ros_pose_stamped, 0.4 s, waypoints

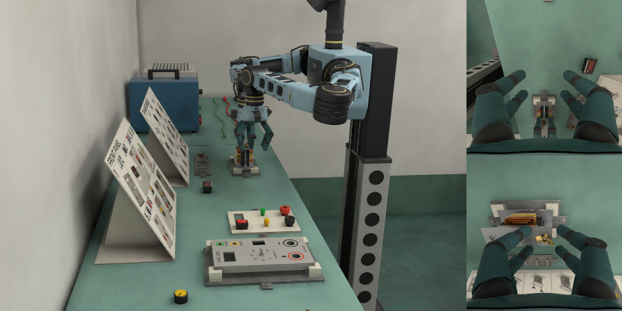R 365 49 110, 0 0 -100, 1 100 0, 36, tips 18 -26 131, 19 26 131, -19 26 131, -19 -26 131. L 363 236 161, 0 0 -100, 100 -1 0, 55, tips 19 36 131, 19 -35 131, -19 -35 131, -19 36 131. Base. Camera 581 1778 635, -9 -95 -31, -100 10 1
right_pose: {position: {x: 0.3650, y: 0.0488, z: 0.1103}, orientation: {x: 0.003, y: 1.000, z: 0.002, w: 0.001}}
right_gripper: {position: 0.0362}
right_thumb: {thumb_x: 0.0183, thumb_y: -0.0264, thumb_z: 0.1312}
right_index: {index_x: 0.0186, index_y: 0.0260, index_z: 0.1306}
right_middle: {middle_x: -0.0186, middle_y: 0.0262, middle_z: 0.1307}
right_ring: {ring_x: -0.0186, ring_y: -0.0262, ring_z: 0.1310}
left_pose: {position: {x: 0.3631, y: 0.2360, z: 0.1607}, orientation: {x: 0.709, y: 0.705, z: 0.001, w: 0.001}}
left_gripper: {position: 0.0553}
left_thumb: {thumb_x: 0.0186, thumb_y: 0.0360, thumb_z: 0.1305}
left_index: {index_x: 0.0186, index_y: -0.0354, index_z: 0.1309}
left_middle: {middle_x: -0.0186, middle_y: -0.0353, middle_z: 0.1307}
left_ring: {ring_x: -0.0186, ring_y: 0.0358, ring_z: 0.1310}
base: {forward: 0.0000, left: 0.0000, turn_left: 0.000}

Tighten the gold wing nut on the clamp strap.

right_pose: {position: {x: 0.3806, y: 0.0568, z: 0.1109}, orientation: {x: -0.225, y: 0.974, z: 0.001, w: 0.003}}
right_gripper: {position: 0.0366}
right_thumb: {thumb_x: 0.0183, thumb_y: -0.0274, thumb_z: 0.1311}
right_index: {index_x: 0.0186, index_y: 0.0261, index_z: 0.1305}
right_middle: {middle_x: -0.0186, middle_y: 0.0263, middle_z: 0.1306}
right_ring: {ring_x: -0.0186, ring_y: -0.0263, ring_z: 0.1310}
left_pose: {position: {x: 0.3632, y: 0.2361, z: 0.1610}, orientation: {x: 0.709, y: 0.705, z: 0.001, w: 0.001}}
left_gripper: {position: 0.0560}
left_thumb: {thumb_x: 0.0186, thumb_y: 0.0362, thumb_z: 0.1305}
left_index: {index_x: 0.0186, index_y: -0.0358, index_z: 0.1310}
left_middle: {middle_x: -0.0186, middle_y: -0.0356, middle_z: 0.1307}
left_ring: {ring_x: -0.0186, ring_y: 0.0364, ring_z: 0.1310}
base: {forward: 0.0000, left: -0.0002, turn_left: 0.000}
